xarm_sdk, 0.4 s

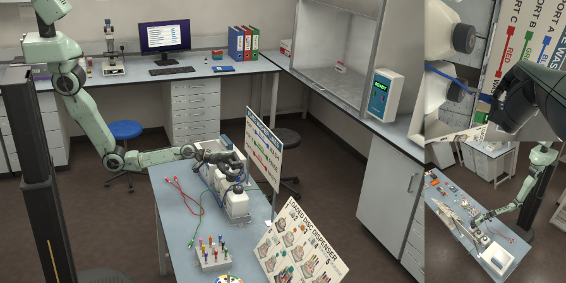R 755 -265 247, 40 -84 -37, 91 37 15, 0, tips 21 45 129, 25 64 131, 8 54 76, -14 52 67. Base. Camera 175 -1668 1208, 27 85 -46, 95 -30 1
arm.set_servo_cartesian([754.9, -265.0, 246.9, 158.2, 66.2, 92.2])
arm.set_gripper_position(0)
arm.move_thumb(21.3, 45.3, 128.8)
arm.move_index(24.9, 64.5, 131.3)
arm.move_middle(8.0, 54.1, 75.5)
arm.move_ring(-13.7, 51.6, 67.3)
base.move(0.0, 0.0, 0.0)

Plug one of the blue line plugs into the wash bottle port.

arm.set_servo_cartesian([755.1, -265.0, 243.0, 147.2, 69.4, 81.9])
arm.move_thumb(23.3, 52.7, 125.4)
arm.move_index(26.4, 57.0, 127.3)
arm.move_middle(8.0, 53.6, 76.0)
arm.move_ring(-13.7, 50.8, 67.9)
base.move(-0.2, 0.0, 0.0)
